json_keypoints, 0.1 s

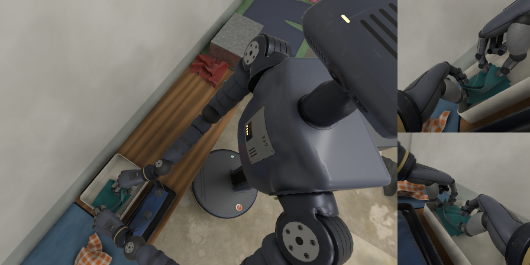R 587 88 48, 51 37 -78, 84 -1 55, 15, tips 15 32 124, 24 62 125, 6 62 125, -10 41 65, -21 39 60. L 639 157 51, 46 -30 -84, -67 50 -54, 15, tips 15 -32 124, 24 -62 125, 7 -62 125, -10 -40 66, -21 -39 60. Base. Camera 311 155 876, -8 -37 -92, -100 6 7
{"right": {"points": [525.1, 44.4, 141.1, 572.1, 88.6, 38.5, 601.4, 88.2, 57.6], "thumb": [15.2, 31.5, 123.9], "index": [23.7, 61.6, 125.1], "middle": [6.2, 61.5, 125.1], "ring": [-9.8, 40.7, 65.4], "little": [-21.1, 39.4, 59.6]}, "left": {"points": [584.3, 192.6, 151.1, 627.3, 165.6, 40.9, 650.9, 147.8, 60.1], "thumb": [15.1, -31.5, 124.1], "index": [23.6, -61.6, 125.2], "middle": [6.7, -62.0, 125.1], "ring": [-9.8, -40.1, 65.8], "little": [-21.1, -39.2, 59.6]}, "base": [0.0, 0.0, 0.000]}

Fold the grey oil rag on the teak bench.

{"right": {"points": [522.8, 45.8, 142.6, 567.3, 90.1, 38.3, 601.5, 89.6, 60.8], "thumb": [14.9, 28.1, 123.9], "index": [23.7, 64.6, 125.1], "middle": [6.2, 65.7, 125.1], "ring": [-9.9, 40.7, 65.5], "little": [-20.8, 39.5, 59.6]}, "left": {"points": [583.2, 194.4, 152.3, 624.1, 168.9, 40.5, 651.8, 148.1, 63.0], "thumb": [15.2, -28.2, 124.1], "index": [23.6, -64.7, 125.3], "middle": [6.6, -65.1, 125.1], "ring": [-9.9, -40.0, 65.7], "little": [-21.7, -39.3, 59.1]}, "base": [0.1, 0.0, 0.000]}
